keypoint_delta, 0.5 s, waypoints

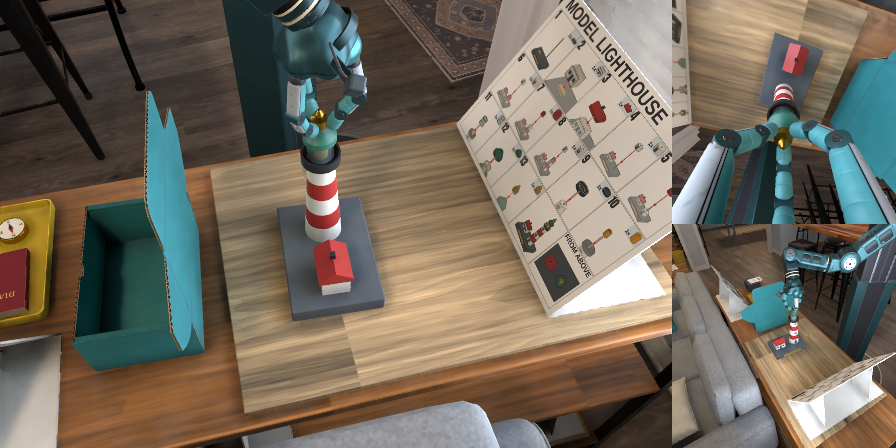R -25 514 555, 0 100 0, -100 0 5, 18, tips 0 -17 153, 15 8 153, -16 9 153. Base. Camera 792, 0 80 60, 100 1 0

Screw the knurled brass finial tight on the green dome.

R500501501471499482529500517t500509496i489494494m511493494 B500500500
